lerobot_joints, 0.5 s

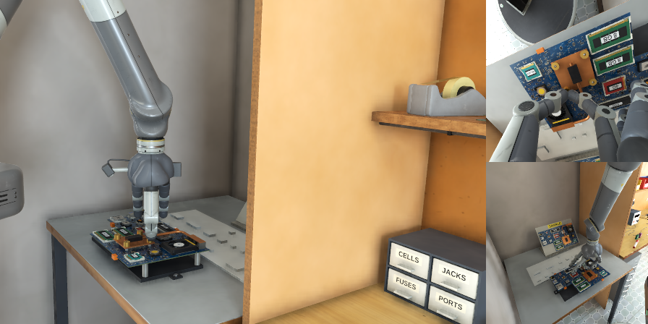R joints 5 26 -22 131 14 30 -87, 417 -167 83, 0 0 -100, 82 58 0, 0, tips 0 -9 175, 30 116 164, 0 10 177, -30 114 166. Torso joints 780. Base. Camera -464 -777 437, 90 40 -18, 41 -91 4
{"j1.pos": 5.2, "j2.pos": 26.2, "j3.pos": -21.6, "j4.pos": 131.1, "j5.pos": 13.9, "j6.pos": 29.9, "j7.pos": -87.1, "grip.pos": 0, "thumb_x.pos": 0.0, "thumb_y.pos": -9.3, "thumb_z.pos": 174.6, "index_x.pos": 30.3, "index_y.pos": 115.8, "index_z.pos": 164.3, "middle_x.pos": 0.0, "middle_y.pos": 10.0, "middle_z.pos": 177.3, "ring_x.pos": -30.3, "ring_y.pos": 113.8, "ring_z.pos": 166.0, "t1.pos": 779.8, "forward.pos": 0.0, "left.pos": 0.0, "turn_left.pos": 0.0}

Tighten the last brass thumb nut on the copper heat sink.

{"j1.pos": -8.7, "j2.pos": 32.2, "j3.pos": -37.0, "j4.pos": 130.9, "j5.pos": 32.4, "j6.pos": 33.6, "j7.pos": -42.4, "grip.pos": 0, "thumb_x.pos": 0.0, "thumb_y.pos": -7.9, "thumb_z.pos": 175.1, "index_x.pos": 30.3, "index_y.pos": 110.9, "index_z.pos": 167.9, "middle_x.pos": 0.0, "middle_y.pos": 4.1, "middle_z.pos": 176.5, "ring_x.pos": -30.3, "ring_y.pos": 113.5, "ring_z.pos": 166.3, "t1.pos": 778.9, "forward.pos": 0.0, "left.pos": 0.0, "turn_left.pos": 0.0}
